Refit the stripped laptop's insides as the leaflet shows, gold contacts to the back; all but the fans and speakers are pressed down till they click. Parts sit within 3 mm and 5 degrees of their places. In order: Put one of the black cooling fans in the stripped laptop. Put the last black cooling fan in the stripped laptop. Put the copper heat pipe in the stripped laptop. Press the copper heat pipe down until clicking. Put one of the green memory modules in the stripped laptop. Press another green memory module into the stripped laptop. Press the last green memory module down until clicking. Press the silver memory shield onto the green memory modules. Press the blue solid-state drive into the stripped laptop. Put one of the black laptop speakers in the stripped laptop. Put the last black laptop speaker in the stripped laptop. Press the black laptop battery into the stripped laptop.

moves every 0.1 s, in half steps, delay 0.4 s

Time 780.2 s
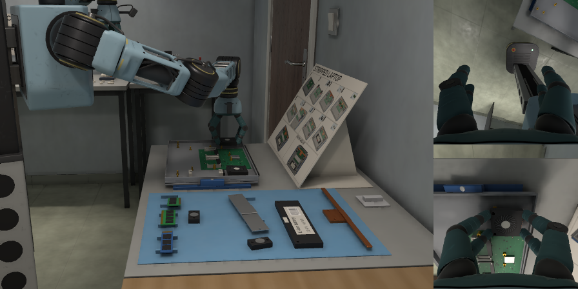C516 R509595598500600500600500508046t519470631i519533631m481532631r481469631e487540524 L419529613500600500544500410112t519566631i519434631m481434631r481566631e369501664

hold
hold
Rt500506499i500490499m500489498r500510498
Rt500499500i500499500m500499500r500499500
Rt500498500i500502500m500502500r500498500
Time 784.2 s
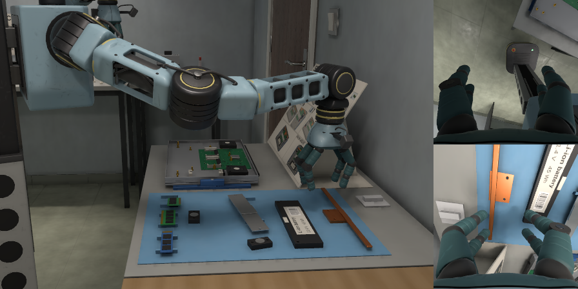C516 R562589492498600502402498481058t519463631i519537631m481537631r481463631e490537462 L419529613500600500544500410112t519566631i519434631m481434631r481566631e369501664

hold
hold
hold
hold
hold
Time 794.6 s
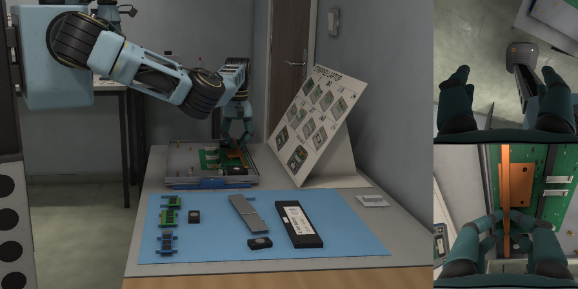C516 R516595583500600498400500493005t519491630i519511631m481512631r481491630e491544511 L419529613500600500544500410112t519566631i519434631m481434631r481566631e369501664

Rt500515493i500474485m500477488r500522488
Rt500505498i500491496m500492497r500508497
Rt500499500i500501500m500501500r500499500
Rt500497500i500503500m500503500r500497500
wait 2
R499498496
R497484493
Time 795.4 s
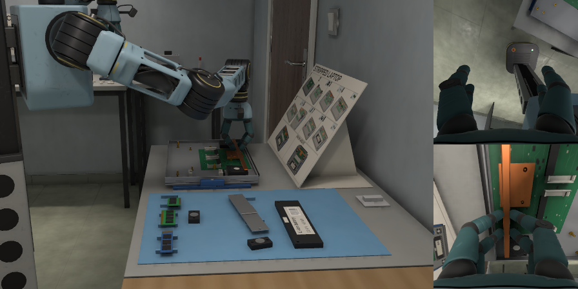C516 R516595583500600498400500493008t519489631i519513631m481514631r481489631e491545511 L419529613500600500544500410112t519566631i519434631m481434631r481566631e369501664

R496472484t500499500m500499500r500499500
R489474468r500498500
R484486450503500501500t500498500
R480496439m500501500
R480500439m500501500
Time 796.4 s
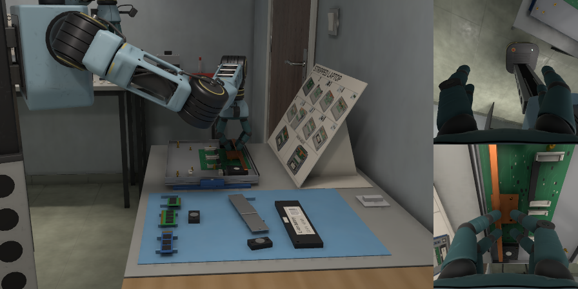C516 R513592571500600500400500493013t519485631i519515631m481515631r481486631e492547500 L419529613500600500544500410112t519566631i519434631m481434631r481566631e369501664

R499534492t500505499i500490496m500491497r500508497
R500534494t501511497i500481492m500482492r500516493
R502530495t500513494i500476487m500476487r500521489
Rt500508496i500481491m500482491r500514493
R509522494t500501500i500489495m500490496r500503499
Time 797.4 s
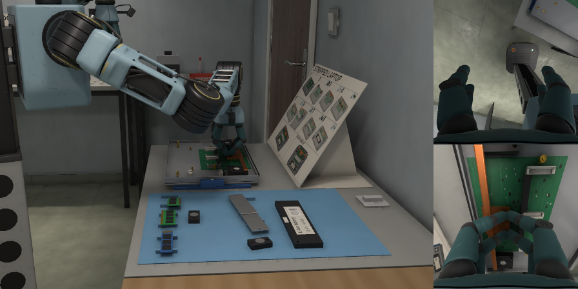C516 R510595568500600500400500492000t518495626i519508627m481508627r481497626e492549494 L418529613500600500544500410112t519566631i519434631m481434631r481566631e369501664

Ri500507502m500506502
hold
hold
hold
hold
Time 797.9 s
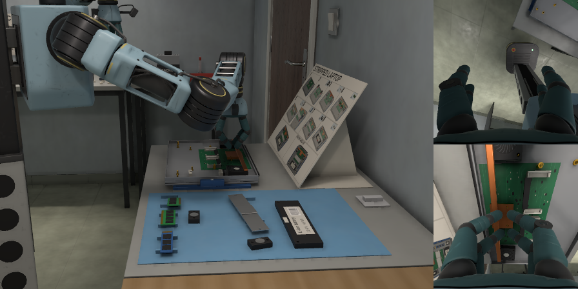C516 R512589567500600500400500493009t518487630i519511630m481512630r481489630e493546494 L419529613500600500544500410112t519566631i519434631m481434631r481566631e369501664

hold
R497520499
R497540499
R499546498
R499536498
R499528498
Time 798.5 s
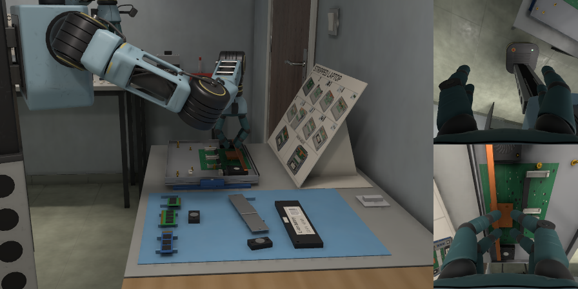C516 R511589568500600500400500492013t518486631i519515631m481514631r481486631e493546494 L419529613500600500544500410112t519566631i519434631m481434631r481566631e369501664

R499530498t500497501r500496501
R501534497t500496502r500495502
R501536497
R501536497t500495503m500501501r500494503
R501532497t500494503
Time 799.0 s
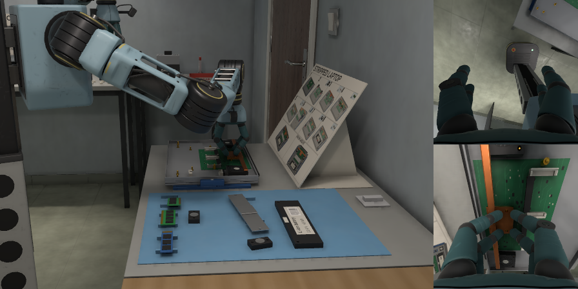C516 R511594568501600500400501493011t518488630i519515631m481514631r481488630e492548494 L418529613500600500544500410112t519566631i519434631m481434631r481566631e369501664

R501516497t500493504r500493504
R501496497r500492504
R501476497500500504500t500493504m500502501r500492504e501498502
R504460499t501493503m500501500r500492503
R501462497
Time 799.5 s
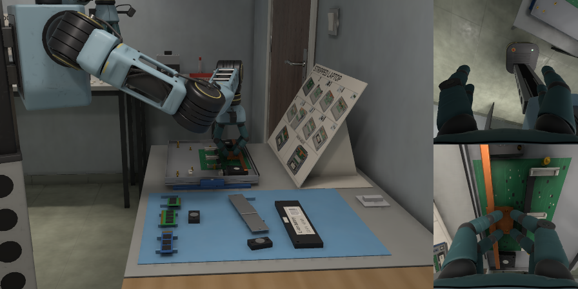C516 R511595568503600500400503493011t518488629i519515631m481514630r481488629e492548494 L418529613500600500544500410112t519566631i519434631m481434631r481566631e369501664

Rt500501499r500501499
Rt500504498r500504498
Rm500499500
Rr500503499
B499500500
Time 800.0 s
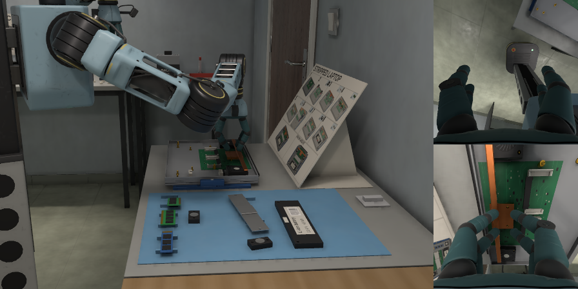C516 R512590568500600500400500493018t519481634i519515631m481516631r481480633e493547495 L419529613499600500544500410112t519566631i519434631m481434631r481566631e369501664

B491504500
B477509500
B465514500
B460516500
B464515500
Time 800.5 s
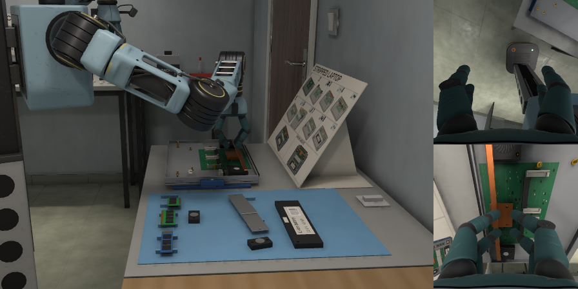C516 R511589568500600500400500493015t519484632i519515631m481515631r481484631e493547495 L419529613500600500544500410112t519566631i519434631m481434631r481566631e369501664

B476509500
hold
hold
hold
hold
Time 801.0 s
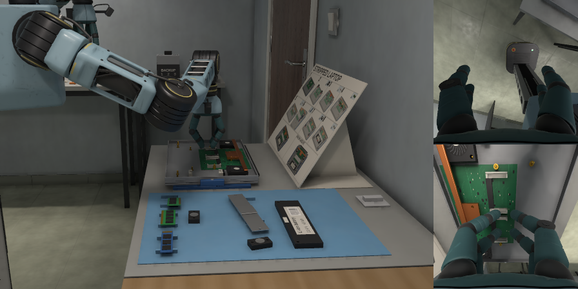C516 R492588566501600500400501493015t519484632i519515631m481515631r481485631e474547493 L399529611500600500544500410112t519566631i519434631m481434631r481566631e351501662

hold
R490494497
hold
hold
hold
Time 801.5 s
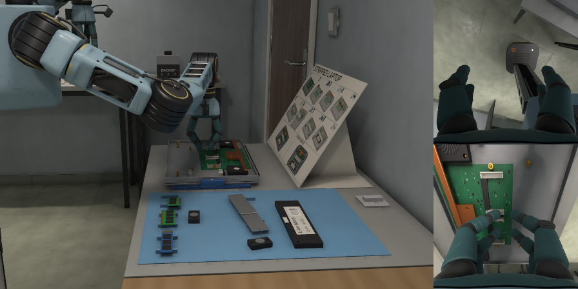C516 R492589566500600500400500493015t519484632i519515631m481515631r481485631e472547493 L400529612499600500544500410112t519566631i519434631m481434631r481566631e349501662

hold
hold
hold
Rt500499500i500501501m500502501r500499501
Rt500489503i500511503m500512503r500489503
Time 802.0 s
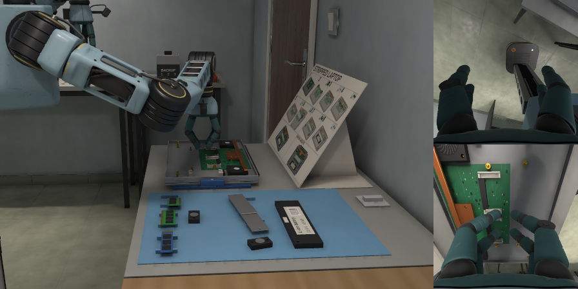C516 R491589566500600500400500493015t519484632i519515631m481515631r481485631e472547493 L399529611500600500544500410112t519566631i519434631m481434631r481566631e349501662

Rt500471504i500529504m500530504r500471504
Rt500458501i500542501m500542501r500458501
Rt499462496i500540497m500540497r500460497
hold
Rt500491497r500487496
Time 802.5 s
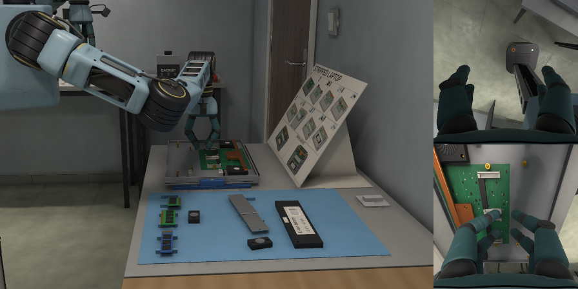C516 R491589566500600500400500493020t519481633i519518632m481518632r481482632e472547493 L399529611500600500544500410112t519566631i519434631m481434631r481566631e349501662

hold
hold
R492496464t500509500i500491500m500491500r500509500
R484494429t500512500i500489500m500488500r500512500e501494426
R475496385t500511499i500489499r500511499e498484382
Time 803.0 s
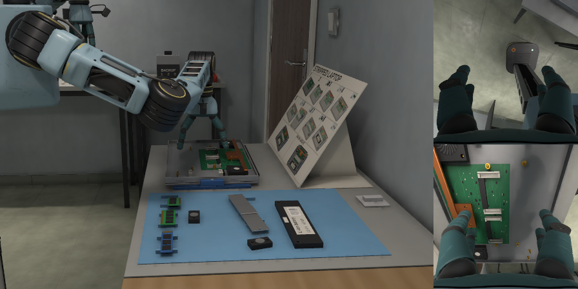C516 R491589566500600500400500493112t518435631i519564632m481564632r481436632e472547493 L399529611500600500544500410112t519566631i519434631m481434631r481566631e349501662

R469498359t500510499i500490499m500491499r500510499
R467500343t500511498i500489500m500490499r500511500
R466500341t500512491i500488494m500490498r500512493
R464500340t500516485i500488488m500489490r500513488
R464500342t500515484i500483483m500486485r500517483
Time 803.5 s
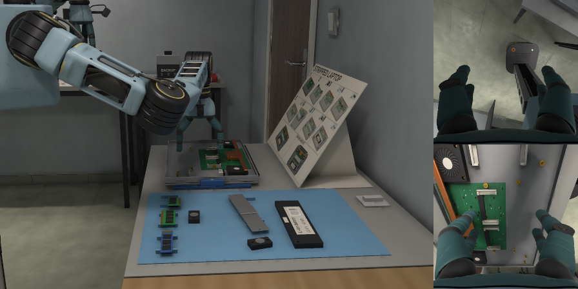C516 R489588556501600500400501493093t519446631i519555632m481555632r481445631e472546482 L399529612500600500544500410112t519566631i519434631m481434631r481566631e349501662

R464502342499498503500t500512488i500486485m500485483r500514485
R467506349t500505495i500490489m500488487r500510490
R473522379t500502497i500496495m500495494r500504495
R481536419i500498498m500497497
R490532459t500502499i500497499m500497499r500502499
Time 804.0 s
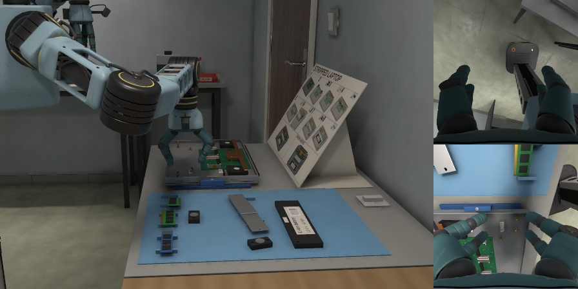C516 R482588521501600501400501493052t519468617i519536621m481539624r481464621e461535446 L399529611500600500544500410112t519566631i519434631m481434631r481566631e349501662

Rt500506497i500491496m500491496r500508496
Rt500499500i500500499m500499499r500500499
Rt500498501
hold
Ri500502501r500498501
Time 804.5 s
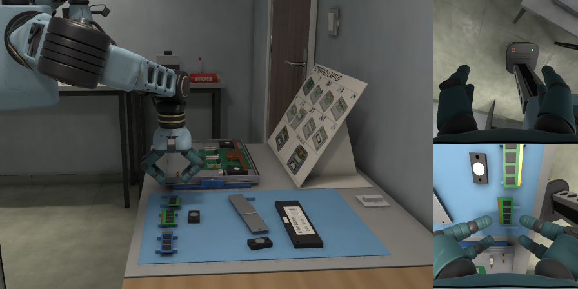C516 R476593497500600501400500492036t519474610i519526611m481527612r481474611e446515430 L399529611500600500544500410112t519566631i519434631m481434631r481566631e349501662

hold
hold
R496500501
hold
hold
R498498501
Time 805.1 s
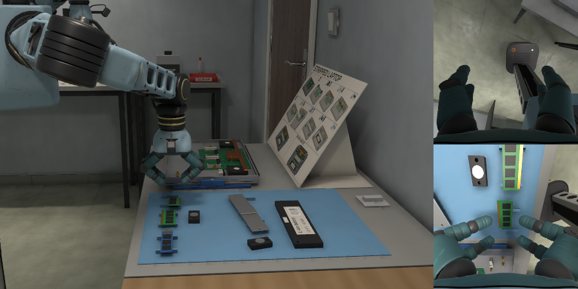C516 R477594496500600500400500492036t519474611i519526610m481526611r481474610e446514430 L399529611500600500544500410112t519566631i519434631m481434631r481566631e349501662

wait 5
R500516500487500499500
R500534500478500498500
R501546502473502498500
R501548502477502496500
R500546500484502498500
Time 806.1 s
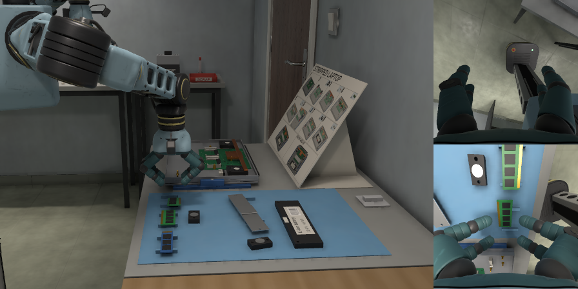C516 R476594497500600500400500492036t519474611i519526610m481526611r481474610e446515430 L399529611500600500544500410112t519566631i519434631m481434631r481566631e349501662

R497538499
R497524499
hold
hold
Ri500501501
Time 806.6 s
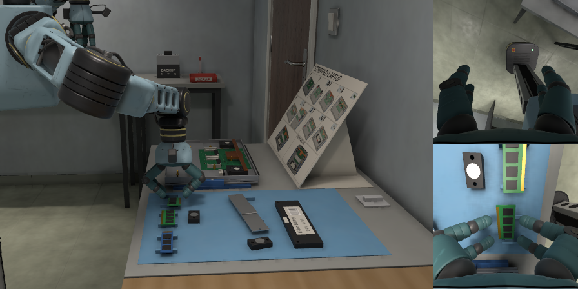C516 R477603496501599484400500493036t519474611i519526610m481526611r481474610e452528436 L399529611500600500544500410112t519566631i519434631m481434631r481566631e349501662

hold
Rt500503499i500495500m500497499r500504499
hold
Rt500503499
Rt500506499i500495500m500495499r500506499
Ri500495500m500494499
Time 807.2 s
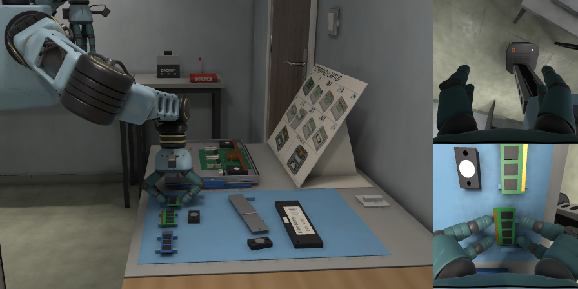C516 R477606496501598483400499493035t519474611i519525609m481526611r481474610e452530436 L399529611500600500544500410112t519566631i519434631m481434631r481566631e349501662

Rt500505499i500495500r500505499
Rt500505500i500495500m500495500r500505500
Rt500501499i500499499m500498499r500502499
Rt500503498i500495497m500495497r500505497
Ri500496498r500504498
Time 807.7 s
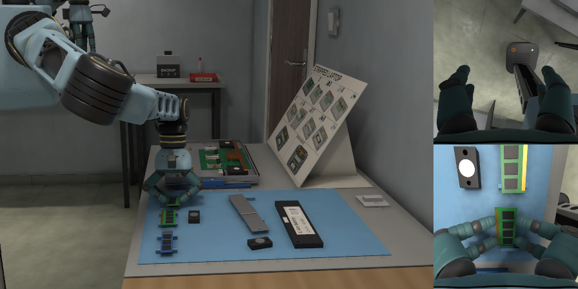C516 R477606496501598483400500493024t519481609i519521609m481520609r481480609e453530437 L399529611500600500544500410112t519566631i519434631m481434631r481566631e349501662

R499500498m500495498
R499494498
R499488498502500499500
R499480498511500500500
R499474498520500501500
R499472496524500501500
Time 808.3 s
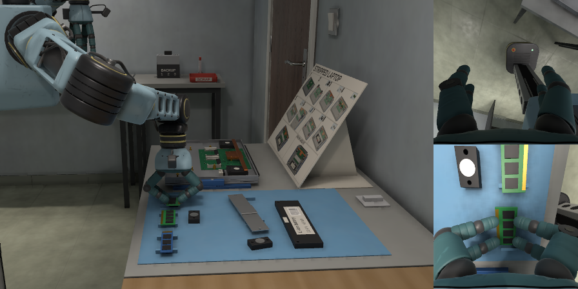C516 R477606497501599483400500493019t519483608i519518608m481518609r481483609e452530437 L399529611500600500544500410112t519566631i519434631m481434631r481566631e349501662

R499472496524500501500
R499482498518500501500
hold
hold
hold
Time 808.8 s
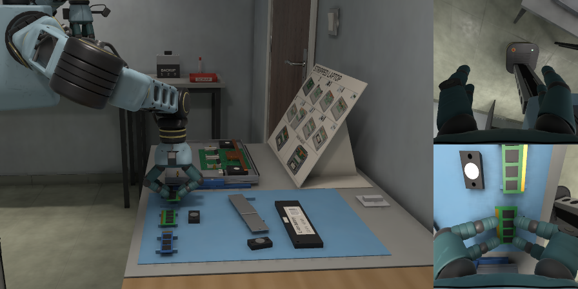C516 R477601496501600494400500493019t519483608i519518609m481518609r481483609e450523433 L399529611500600500544500410112t519566631i519434631m481434631r481566631e349501662

hold
R497498499
hold
R501486508
R505464524
R518454555
R533464597500498500500
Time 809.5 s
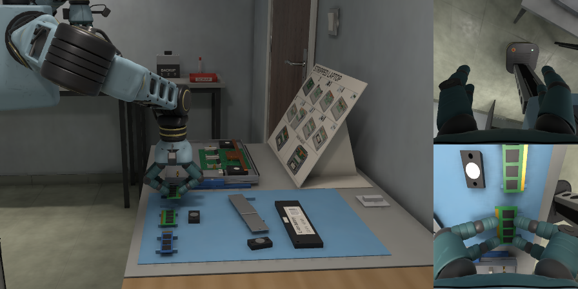C516 R477600496500600500400500493019t519483608i519518609m481518609r481483609e447518431 L399529611500600500544500410112t519566631i519434631m481434631r481566631e349501662

R545482628
R551492643
R551496648
R549498648
R548500647
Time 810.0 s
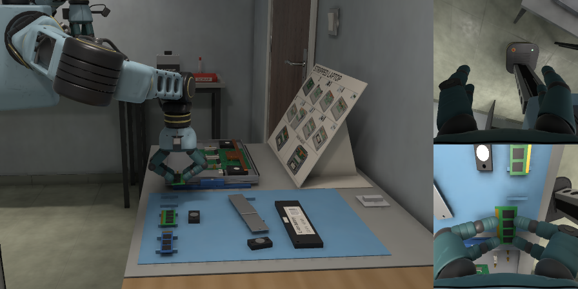C516 R480593505500600500400500493019t519483608i519518609m481518609r481483609e452525435 L399529611500600500544500410112t519566631i519434631m481434631r481566631e349501662

R547504645
R540512622
R529526588
R518530549
hold
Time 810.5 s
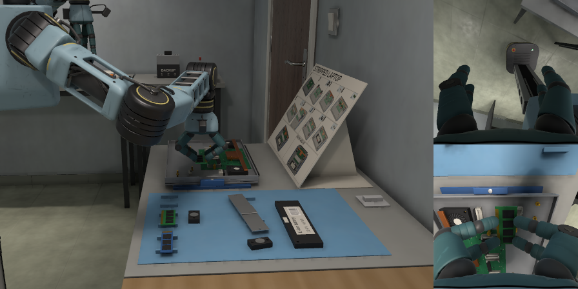C516 R492593538499600500400499492019t519483608i519518609m481518609r481483609e468546466 L399529611500600500544500410112t519566631i519434631m481434631r481566631e349501662

hold
hold
R499502498
hold
hold
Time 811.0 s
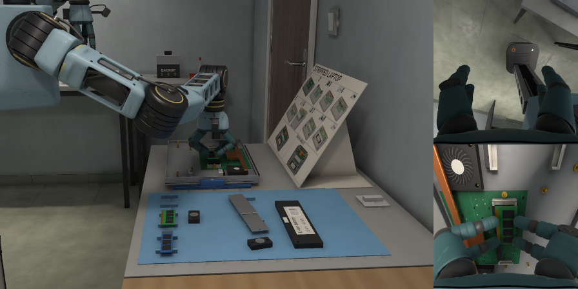C516 R498597557499600499400499492019t519483608i519518609m481518609r481483609e471549486 L399529612500600500544500410112t519566631i519434631m481434631r481566631e349501662

hold
hold
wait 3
R500498496
hold
hold
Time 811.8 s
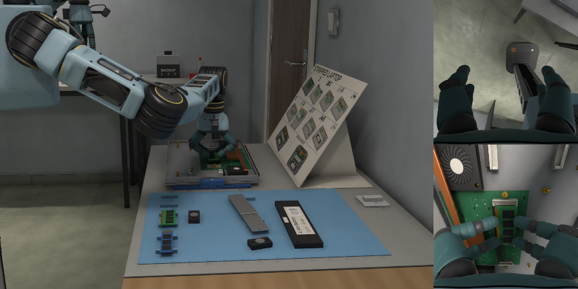C516 R498598557500600500400500492019t519483608i519518609m481518609r481483609e471549485 L399529611500600500544500410112t519566631i519434631m481434631r481566631e349501662

hold
R499504498
R500508496
R500512496
R500512496
R499512498
R499510498
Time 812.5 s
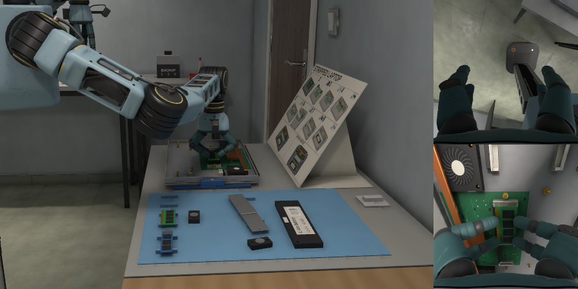C516 R499598557500600500400500492019t519483608i519518609m481518609r481483609e471549485 L399529611500600500544500410112t519566631i519434631m481434631r481566631e349501662

R497508499t500502500i500496498m500495497
R499506498
R499506498
hold
hold
